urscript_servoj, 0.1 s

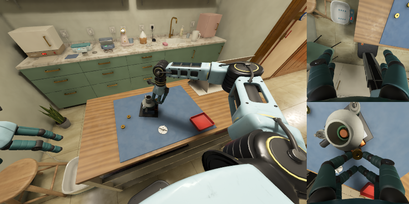R joints 96 56 -103 94 -88 81 -78, 504 -287 117, 0 0 -100, 43 -90 0, 18, tips 19 -18 130, 19 17 131, -19 7 127, -19 -7 127. L joints 130 63 -104 126 -62 97 -27, 352 213 296, 0 0 -100, 0 -100 0, 112, tips 19 66 131, 19 -66 131, -19 -66 131, -19 66 131. Torso joints 744. Base. Head -28 47. Camera 124 -38 584, 60 -33 -73, -47 -88 0
servoj([1.6702, 0.9783, -1.8024, 1.6472, -1.5298, 1.4171, -1.3595]) # right
rq_move(214) # right
set_thumb([0.019, -0.018, 0.130]) # right
set_index([0.019, 0.017, 0.131]) # right
set_middle([-0.019, 0.007, 0.127]) # right
set_ring([-0.019, -0.007, 0.127]) # right
servoj([2.2770, 1.0962, -1.8176, 2.1944, -1.0896, 1.7010, -0.4798]) # left
rq_move(0) # left
set_thumb([0.019, 0.066, 0.131]) # left
set_index([0.019, -0.066, 0.131]) # left
set_middle([-0.019, -0.066, 0.131]) # left
set_ring([-0.019, 0.066, 0.131]) # left
set_torso([0.744])
set_base([0.000, 0.000, 0.0000])
set_head([-0.4941, 0.8121])

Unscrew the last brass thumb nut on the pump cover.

servoj([1.6547, 0.9801, -1.7826, 1.6193, -1.5402, 1.4197, -1.9271]) # right
rq_move(248) # right
set_thumb([0.019, -0.006, 0.126]) # right
set_index([0.019, -0.003, 0.122]) # right
set_middle([-0.019, -0.002, 0.123]) # right
set_ring([-0.019, 0.001, 0.124]) # right
servoj([2.2772, 1.0970, -1.8176, 2.1952, -1.0897, 1.7011, -0.4798]) # left
set_base([0.000, 0.000, -0.0001])
set_head([-0.4914, 0.8123])
